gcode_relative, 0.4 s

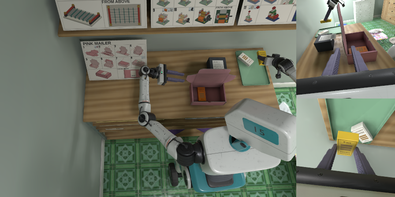R 643 -459 930, 66 -10 -74, 14 99 0, 51. L 547 137 954, -13 -94 -30, -99 14 0, 34. Base. Camera -40 438 2203, 35 -5 -93, -13 -99 0

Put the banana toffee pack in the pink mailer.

T1 G91 G1 X-49.8 Y61.5 Z47.9 A0.0 B0.0 C0.0 S40.2
